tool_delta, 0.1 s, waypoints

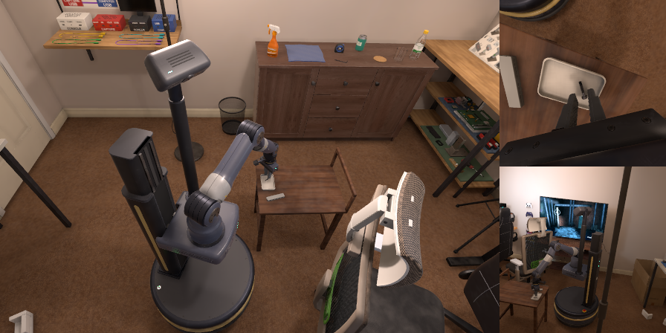R 150 1232 1061, 1 100 1, -63 0 77, 20. Base. Camera 1783, 3 74 67, 100 -4 0

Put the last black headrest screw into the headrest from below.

R508500484500500499499 B500500500
